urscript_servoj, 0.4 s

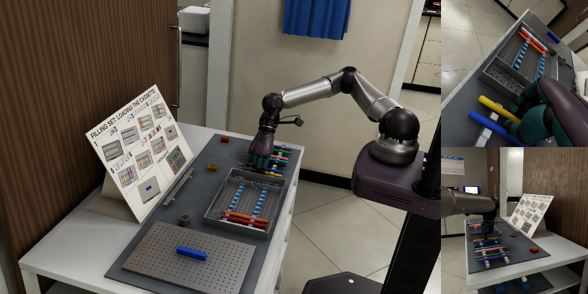R joints 51 85 85 108 -59 58 -52, 442 126 887, 0 0 -100, -14 99 0, 4, tips 14 33 124, 16 61 125, 7 44 74, -10 40 66, -21 39 59. Torso joints 692. Base. Camera 58 1297 1646, 38 -79 -48, -89 -45 5
servoj([0.8964, 1.4916, 1.4780, 1.8837, -1.0316, 1.0080, -0.9000])
rq_move(245)
set_thumb([0.014, 0.033, 0.124])
set_index([0.016, 0.061, 0.125])
set_middle([0.007, 0.044, 0.074])
set_ring([-0.010, 0.040, 0.066])
set_little([-0.021, 0.039, 0.059])
set_torso([0.692])
set_base([0.000, 0.000, 0.0000])

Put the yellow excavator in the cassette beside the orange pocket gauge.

rq_move(254)
set_thumb([0.015, 0.037, 0.124])
set_index([0.016, 0.058, 0.125])
set_middle([0.006, 0.044, 0.074])
set_base([0.000, 0.000, 0.0001])
